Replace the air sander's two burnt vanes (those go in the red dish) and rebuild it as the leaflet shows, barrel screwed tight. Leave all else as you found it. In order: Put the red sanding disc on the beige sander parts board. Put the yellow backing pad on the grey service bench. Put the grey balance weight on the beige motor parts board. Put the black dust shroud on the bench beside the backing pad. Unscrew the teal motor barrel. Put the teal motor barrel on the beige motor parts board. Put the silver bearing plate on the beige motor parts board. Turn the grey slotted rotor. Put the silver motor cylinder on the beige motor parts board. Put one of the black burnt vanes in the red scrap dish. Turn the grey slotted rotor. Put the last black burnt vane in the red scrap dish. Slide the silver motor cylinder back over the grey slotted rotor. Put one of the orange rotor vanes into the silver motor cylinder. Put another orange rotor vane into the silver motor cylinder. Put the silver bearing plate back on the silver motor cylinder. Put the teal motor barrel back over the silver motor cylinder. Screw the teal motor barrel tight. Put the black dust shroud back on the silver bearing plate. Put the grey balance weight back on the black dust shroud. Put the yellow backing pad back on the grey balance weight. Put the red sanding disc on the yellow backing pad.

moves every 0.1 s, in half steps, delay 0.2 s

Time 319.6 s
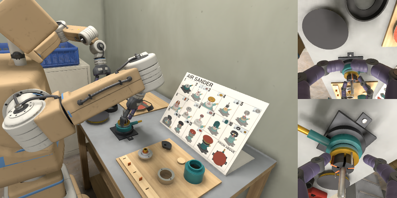C524 R475612438468594514460500408052t500465646i500534647e493535374 L443596480519594472583500556009t500513630i500488630e376526518

R496496495
R503498499
R505496503
R502480501
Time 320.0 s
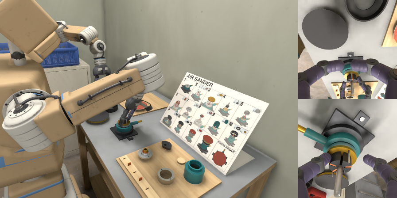C524 R474612438468594514460500408052t500465646i500534647e493535373 L443596480519594472583500556009t500513630i500488630e376526518

R501462498
R499446497
R498438499
R500446500
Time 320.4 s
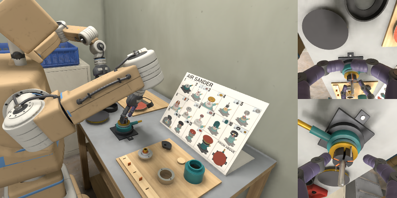C524 R475605439468594514460500408052t500465646i500534647e492531373 L443596480519594472583500556009t500513630i500488630e376526518

R502460501
R501488498
R499512497
R499526497
